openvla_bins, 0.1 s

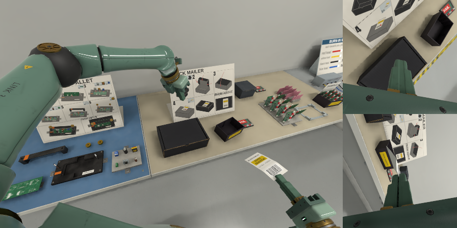R 365 220 452, -18 -58 79, -8 -80 -60, 0. L 50 -76 616, 38 55 74, 74 29 -60, 0. Base. Camera 633, 0 -70 -72

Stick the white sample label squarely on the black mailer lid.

128 128 128 128 128 128 0 128 128 128 128 128 128 0 121 140 121
